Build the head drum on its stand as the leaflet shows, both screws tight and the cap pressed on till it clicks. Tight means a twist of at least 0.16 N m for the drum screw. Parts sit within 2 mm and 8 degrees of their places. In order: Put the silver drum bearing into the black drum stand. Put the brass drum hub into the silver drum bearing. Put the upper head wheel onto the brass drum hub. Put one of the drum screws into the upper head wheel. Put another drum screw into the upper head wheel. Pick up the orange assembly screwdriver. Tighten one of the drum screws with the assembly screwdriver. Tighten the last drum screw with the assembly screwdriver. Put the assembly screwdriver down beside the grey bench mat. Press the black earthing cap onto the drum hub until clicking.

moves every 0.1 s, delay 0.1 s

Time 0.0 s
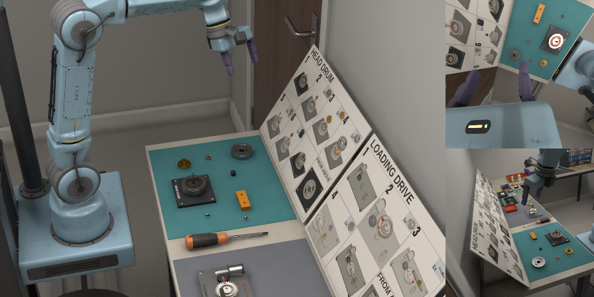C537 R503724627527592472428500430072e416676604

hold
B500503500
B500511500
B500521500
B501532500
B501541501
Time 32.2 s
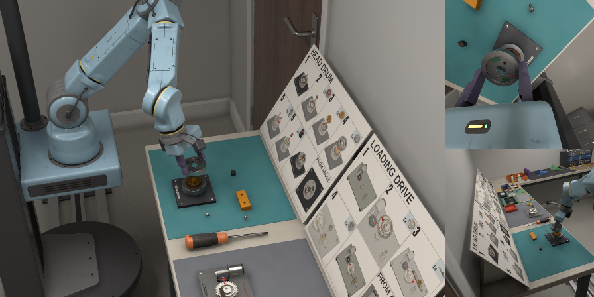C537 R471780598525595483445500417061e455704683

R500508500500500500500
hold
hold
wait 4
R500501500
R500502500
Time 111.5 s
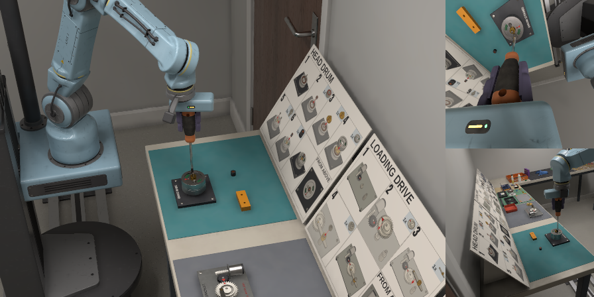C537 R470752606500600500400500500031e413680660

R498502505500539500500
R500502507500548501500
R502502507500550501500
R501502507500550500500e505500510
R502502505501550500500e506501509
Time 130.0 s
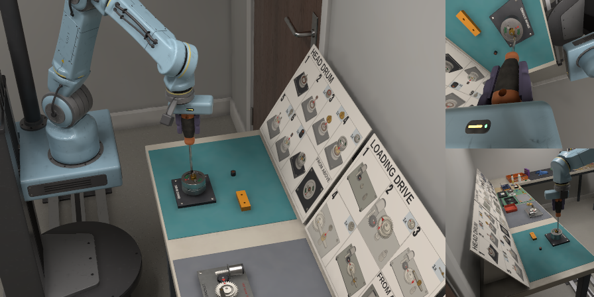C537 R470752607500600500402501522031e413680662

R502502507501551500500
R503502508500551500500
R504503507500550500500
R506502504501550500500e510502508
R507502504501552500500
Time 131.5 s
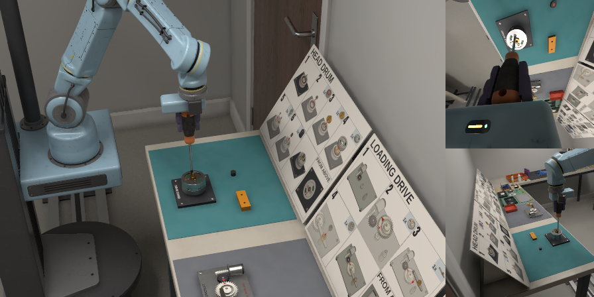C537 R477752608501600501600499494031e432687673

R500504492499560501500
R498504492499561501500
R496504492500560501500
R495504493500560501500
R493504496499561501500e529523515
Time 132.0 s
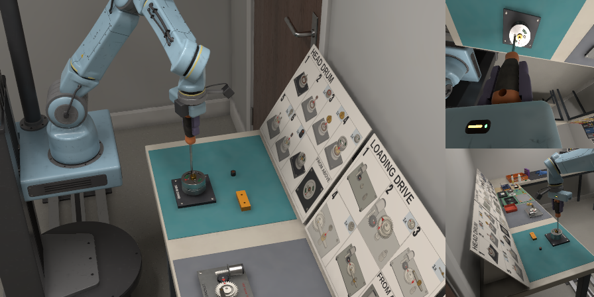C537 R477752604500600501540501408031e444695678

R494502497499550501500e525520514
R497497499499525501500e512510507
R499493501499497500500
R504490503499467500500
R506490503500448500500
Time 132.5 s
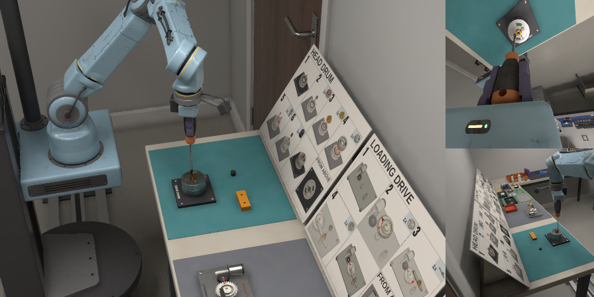C537 R475750604500600500498500400031e446696680

R506490505500443500500
R505492507500441500500
R504496508500441500500
R502499507500441500500
R500499508500441500500
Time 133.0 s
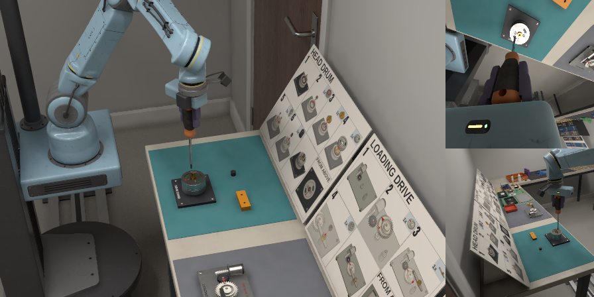C537 R478747606500600500587500451031e432687674

R498499508500441500500e482491493
R496500507500442500500
R495500507499443500500
R494499506499444500500
R493499503500446500500
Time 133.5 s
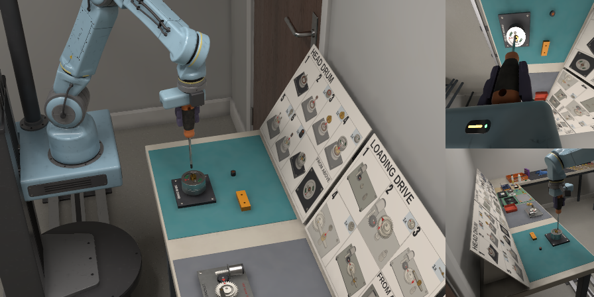C537 R476747610500600500583500555031e421682670

R493500501500447500500
R493500500500449500500
R493500501499449500500
R493500499499449500500
R494499496500450500500
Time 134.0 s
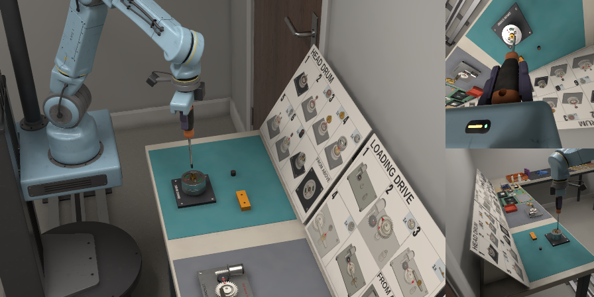C537 R473747611500600500500500600031e415680667

R495500495500450500500
R495500495500456499500
R497499497500475499500
R500500499500492500500
hold
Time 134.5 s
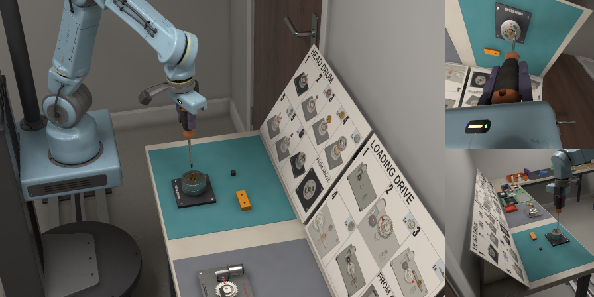C537 R470747609500600500436500577031e413680665

hold
hold
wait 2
R498503497500480500500
R497507495499459500500
R498509493499451500500
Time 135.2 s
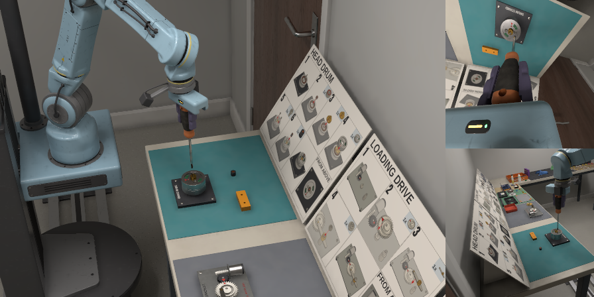C537 R470748608500600500421500562031e413680663

R500508493500451500500
R501508493500457500500
R500507496500475499500
R499506500500498499500
R499503504500524500500
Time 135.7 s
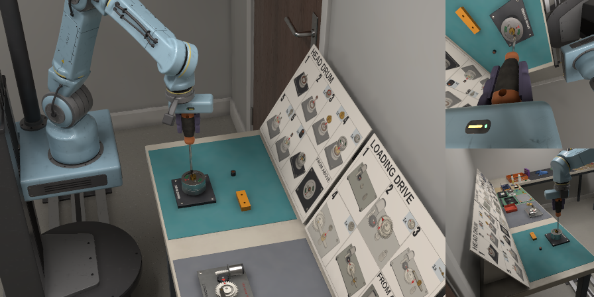C537 R470752606501600500400501499031e413680661

R500502507500542501500
R501502506501549501500
R502502506501551500500e506501509
R503503507500550500500
R504503506500551500500
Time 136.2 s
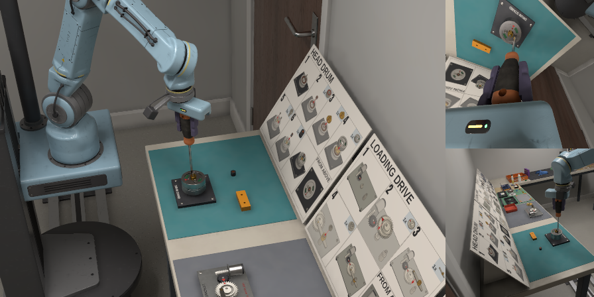C537 R470752609500600501429500570031e415680665

R506503505500550500500
R507503505500551500500
R507503503500552500500
R508503500501553500500
R508503500500554500500
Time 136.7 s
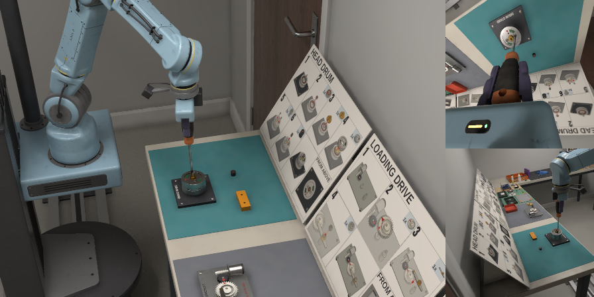C537 R473752611501600500515499599031e419681668

R508503500499555500500
R508503497500556500500
R509503494501558501500e522509509
R506503494500559500500e524510511
R504503493499560500500
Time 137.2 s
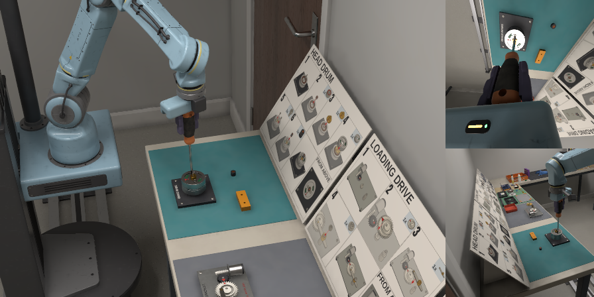C537 R477752610500600501593500537031e428685672

R502503491500560500500
R502503491500561501500
R500504491500560501500
R498504492499560501500
R496504493499561501500e528519514
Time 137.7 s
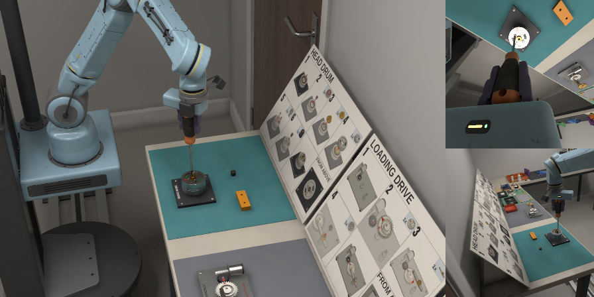C537 R478752605500600501575500434031e439691676

R494504494499560501500e530522514
R493504494500560501500e530524513
R494502496500549501500
R496497499499526501500
R500493501498498501500
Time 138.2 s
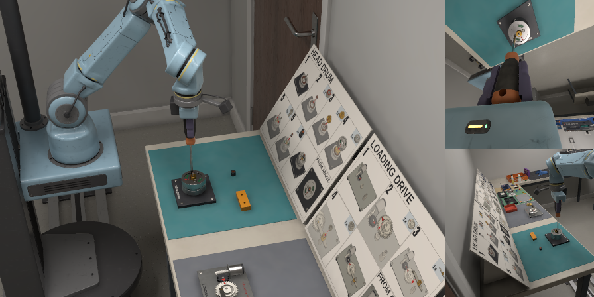C537 R475752603500600501487501401031e451700681

R503490502499470500500
R506490503500453500500
R506490505500448500500
R506492506500446500500
R504496506500446500500
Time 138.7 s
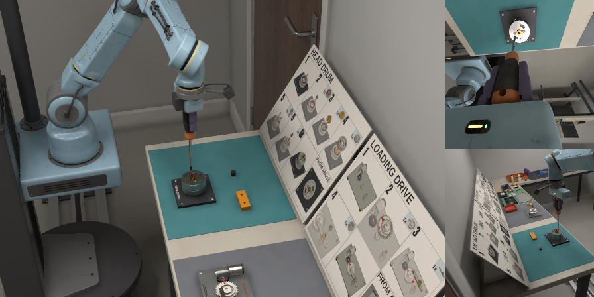C537 R477748605500600500553500415031e439691677

R503499507500447500500
R501500508500447500500
R499499508500447500500e482491494
R498499507500447500500
R496500506500447500500
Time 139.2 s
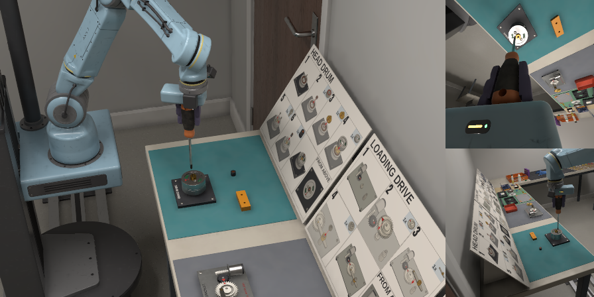C537 R478747608500600500600500499031e428685672

R495500505500447500500
R496499506499457500500
R498500503499478500500
R498500500500494500500
R500500499
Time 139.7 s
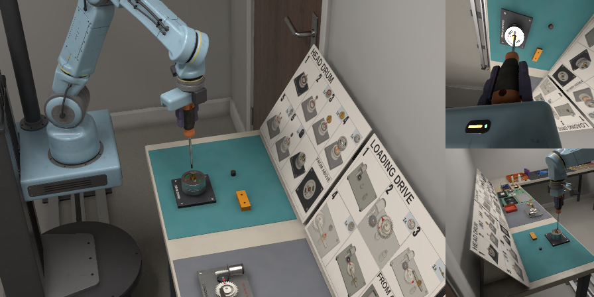C537 R476747611500600500577500564031e422682670

hold
hold
R500500500500500500500
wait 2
R497504502500477500500
R493508503500453500500
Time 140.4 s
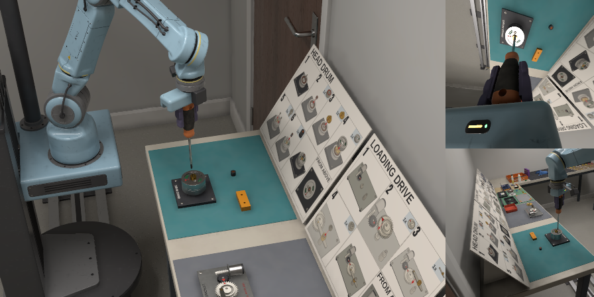C537 R476748611500600500568500573031e421682669

R491509502500445500500
R492509501499448500500
R495508500499462500500
R497506499500483499500
R502505500500508500500
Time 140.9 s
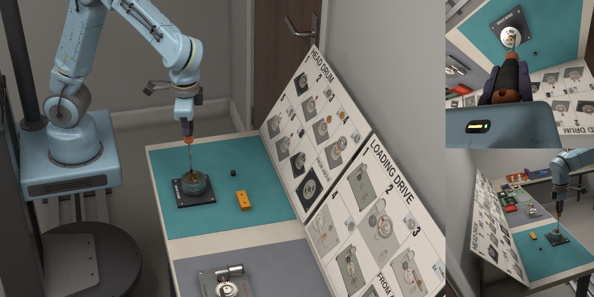C537 R472752611500600500499500600031e416680667

R504503501501530500500
R506502501501542500500
R507502500501547500500e514505508
R509502500500547501500
R508502499500546501500
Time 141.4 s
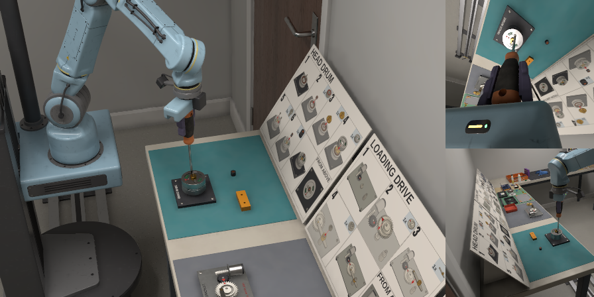C537 R475752611500600499564501577031e422682670

R504502497501535499500
R502502498501517499500
hold
hold
R501502500500501500500
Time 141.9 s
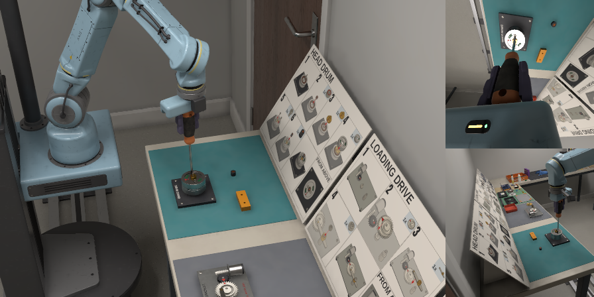C537 R476752611500600500585500553031e424683671

hold
hold
hold
R505505501499504503500
R509509502498508506500
R512512502497514508500
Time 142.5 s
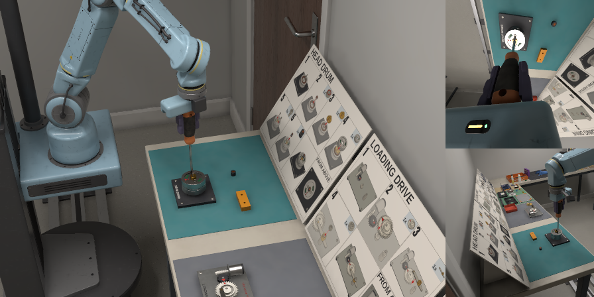C537 R478752611497600499587503550031e428685671

R511515502496520507500
R510518500495526506500
R508520498495531504500
R507521497494532503500
R506523495494532503500
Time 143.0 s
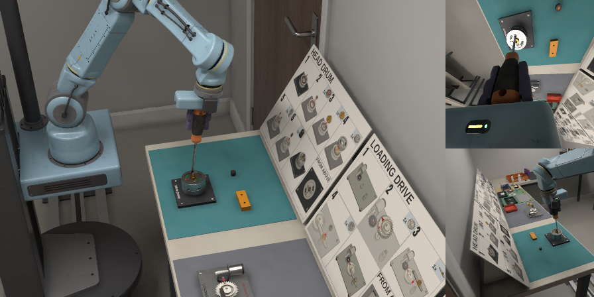C537 R483753611483598494598517509031e440692675

R504524496493531502500e526520510
R502525495493528502500
R497525495496518501500
hold
R494524496500504501500
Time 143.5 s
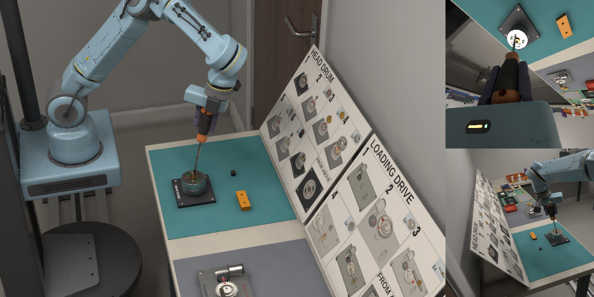C537 R486754610479597492593518469031e447697678

R496525497
hold
hold
hold
hold
R494519492506500498500
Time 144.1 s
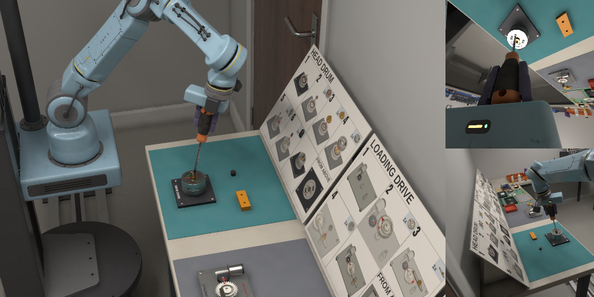C537 R487754610478597492593518467031e447697678

R493513489511496495500
R489510493509491492500
R488507500503487491500
R488505504500483491500
R486503503501481491500
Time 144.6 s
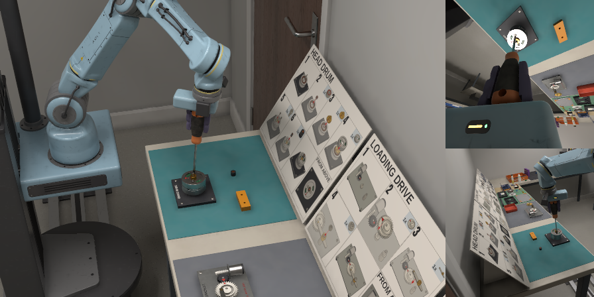C537 R482753609492600499599508488031e437690674

R488502501502482493500
R492501501501485496500
R497498501500491499500
R498494501
R500489500
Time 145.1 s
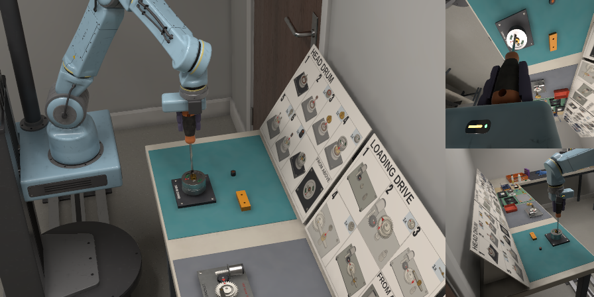C537 R478751609500600500600500510031e429685673

R500488500
R500492500
hold
hold
hold
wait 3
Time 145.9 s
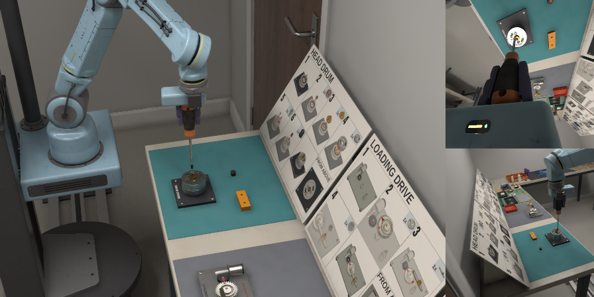C537 R478748609500600500600500510031e428685673

hold
R500493499
R502487497500503500500
R511488489500513500500
R520494479501523500500
R525503470503529500500
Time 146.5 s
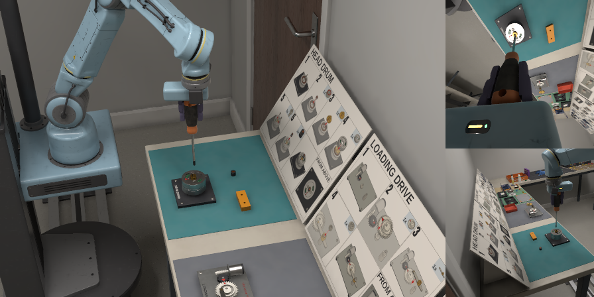C537 R482743605500600500600500491031e434688670

R522509466505532498500
R519512462509532496500
R514512460512531494500
R508513460513531491500
R504514463513531488500
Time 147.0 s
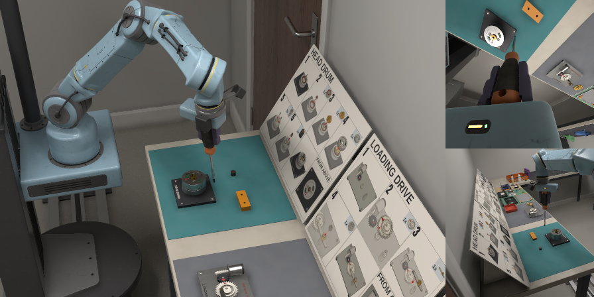C537 R491749584512598515577500437031e448703650

R499516465514532485500e503515471
R496520466514531482500e502512478
R495523470512529479500
R495527472511526476500
R500531472510519475500
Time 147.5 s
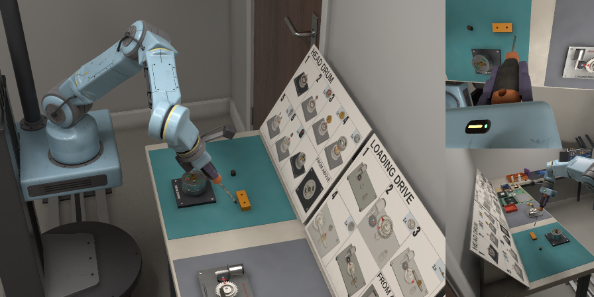C537 R489761567554582519533500406031e449710638

R502534471508513474500
R505532473506507476500
R506528477505504480500
R505520484503501486500
R503513491501500491500
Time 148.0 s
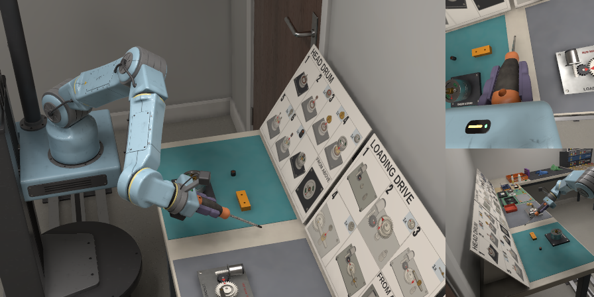C537 R492776554583553517520500402031e447720622

R502510496
R501513499
R495517499
R490522498
R489526498e503512492
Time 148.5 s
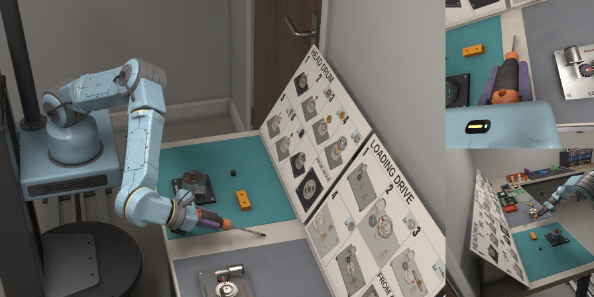C537 R491783553586547518520499402031e446724618

R491528498
R492530499
R495528499
R498521500499500506500
R499514500
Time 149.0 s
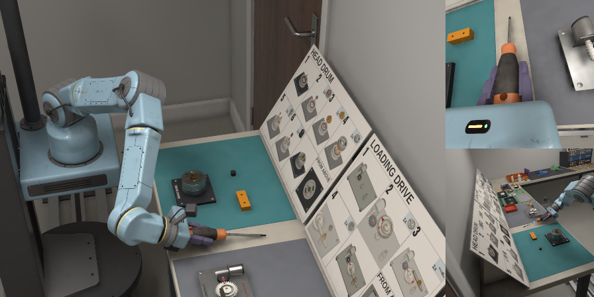C537 R487794552586547518520500402032e447729614

hold
hold
hold
R500500500500500500500
hold
hold
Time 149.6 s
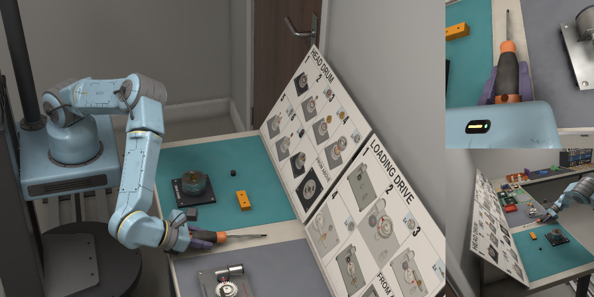C537 R487796552586547518520500402031e447731613

hold
hold
R500500500500500500510
hold
hold
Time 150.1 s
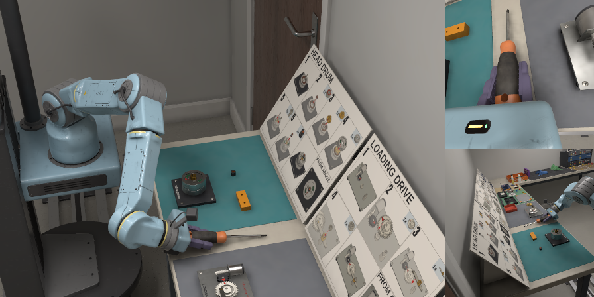C537 R487796552586548518520500402040e447730613

hold
hold
R500501499500500501500
R501502498499500502500
R501501499499500502500
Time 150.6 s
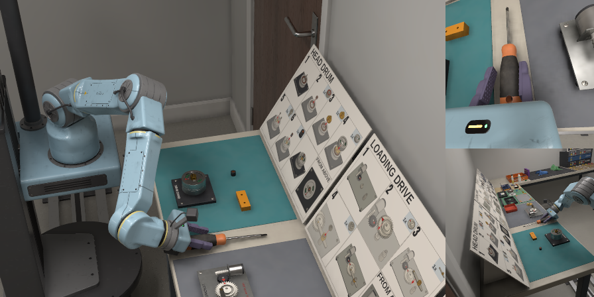C537 R487796551585549518520500402041e447731613

hold
R500500500
hold
hold
R500493500
